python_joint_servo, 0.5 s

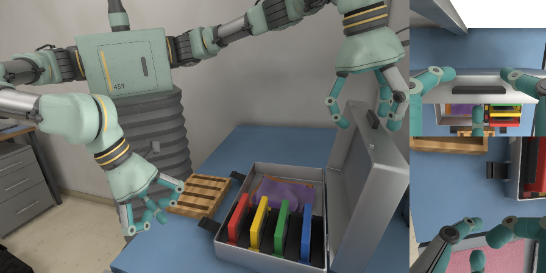R joints 90 19 -105 85 -99 65 -153, 546 9 897, 4 34 -94, 94 29 14, 10, tips 0 0 146, 17 10 108, -16 9 108. L joints 106 39 -107 58 -119 105 -27, 640 406 1054, 12 14 -98, 97 -21 9, 69, tips 0 42 146, 37 -21 146, -37 -22 146. Torso joints 378. Base. Camera 943 16 1204, -91 23 -35, 29 95 -11
right.servo_j([1.572, 0.325, -1.841, 1.483, -1.733, 1.134, -2.673])
right.gripper.move(0.010)
right.move_thumb(0.000, 0.000, 0.146)
right.move_index(0.017, 0.010, 0.108)
right.move_middle(-0.016, 0.009, 0.108)
left.servo_j([1.855, 0.687, -1.871, 1.019, -2.071, 1.826, -0.471])
left.gripper.move(0.069)
left.move_thumb(0.000, 0.042, 0.146)
left.move_index(0.037, -0.021, 0.146)
left.move_middle(-0.037, -0.022, 0.146)
torso.move(0.378)
base.move(0.000, 0.000, 0.000)

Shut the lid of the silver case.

right.servo_j([1.571, 0.326, -1.841, 1.483, -1.732, 1.134, -2.674])
left.servo_j([1.858, 0.706, -1.844, 1.084, -1.945, 1.965, -0.491])
left.gripper.move(0.070)
left.move_thumb(0.000, 0.043, 0.146)
